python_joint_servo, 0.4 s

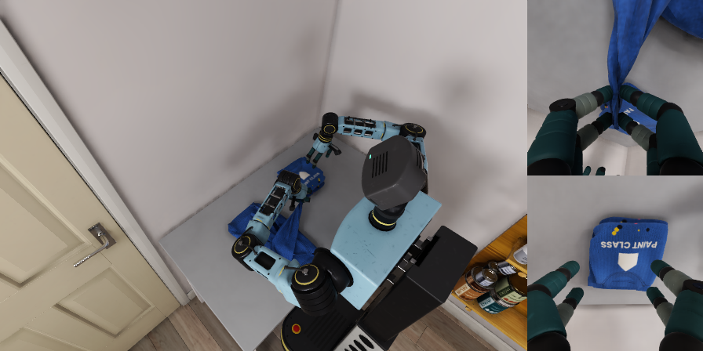R joints 65 69 -66 107 78 -87 -54, 477 -327 180, 11 1 -99, 0 100 1, 80, tips 18 -48 131, 19 48 131, -19 47 131, -19 -48 131. L joints 57 7 -75 89 63 -73 -76, 408 -144 120, 0 -45 -89, 87 44 -22, 1, tips 19 11 129, 19 -6 128, -19 -8 129, -19 8 129. Torso joints 746. Base. Camera -25 480 1146, 48 -44 -76, -69 -72 -2
right.servo_j([1.127, 1.198, -1.156, 1.861, 1.355, -1.518, -0.943])
right.gripper.move(0.080)
right.move_thumb(0.018, -0.048, 0.131)
right.move_index(0.019, 0.048, 0.131)
right.move_middle(-0.019, 0.047, 0.131)
right.move_ring(-0.019, -0.048, 0.131)
left.servo_j([0.992, 0.123, -1.306, 1.555, 1.107, -1.267, -1.333])
left.gripper.move(0.001)
left.move_thumb(0.019, 0.011, 0.129)
left.move_index(0.019, -0.006, 0.128)
left.move_middle(-0.019, -0.008, 0.129)
left.move_ring(-0.019, 0.008, 0.129)
torso.move(0.746)
base.move(0.000, 0.000, 0.000)

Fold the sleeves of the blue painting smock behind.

right.move_index(0.019, 0.049, 0.131)
right.move_middle(-0.019, 0.048, 0.131)
left.servo_j([0.962, 0.089, -1.343, 1.499, 1.075, -1.203, -1.396])
left.gripper.move(0.000)
left.move_thumb(0.018, -0.007, 0.120)
left.move_index(0.019, 0.018, 0.113)
left.move_middle(-0.019, 0.017, 0.113)
left.move_ring(-0.019, -0.017, 0.113)
